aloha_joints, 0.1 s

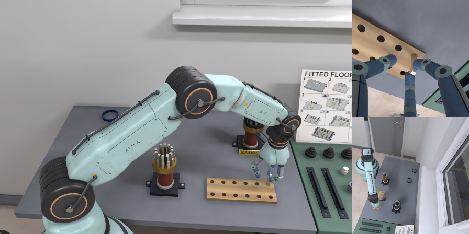R joints 64 53 70 5 55 23, 269 -568 928, 0 0 -100, -1 -100 0, 27, tips 0 -34 146, 13 7 148, -14 7 148. Torso joints 314. Base. Camera -472 -295 1755, 78 5 -62, 6 -100 -1
[1.118, 0.922, 1.223, 0.095, 0.962, 0.409, 0.19, 0.000, -0.034, 0.146, 0.013, 0.007, 0.148, -0.014, 0.007, 0.148, 0.314, 0.000, 0.000, 0.000]

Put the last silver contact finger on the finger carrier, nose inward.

[1.118, 0.923, 1.222, 0.095, 0.962, 0.409, 0.08, 0.000, -0.034, 0.146, 0.006, 0.004, 0.147, -0.008, 0.005, 0.148, 0.314, 0.000, 0.000, 0.000]
